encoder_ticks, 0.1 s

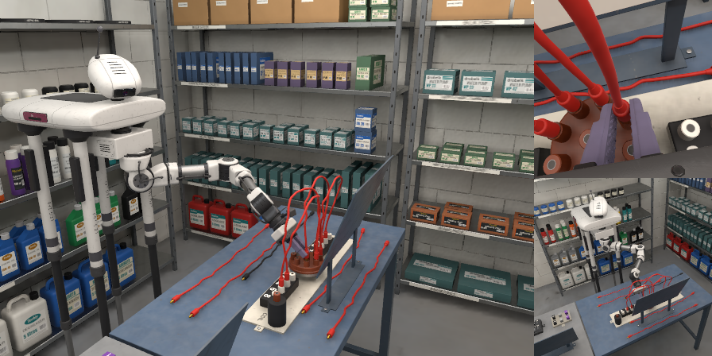R joints -51 90 94 95 -50 -54 -58, 941 33 113, 74 0 -67, 0 -100 0, 15. Torso joints 675. Base. Camera 1472 -1234 835, -45 84 -31, 88 47 -1
1467,3067,3120,3129,1478,1428,1388,15,675,0,0,2048

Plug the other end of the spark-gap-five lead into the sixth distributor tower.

1466,3057,3126,3129,1487,1436,1390,0,675,0,0,2048
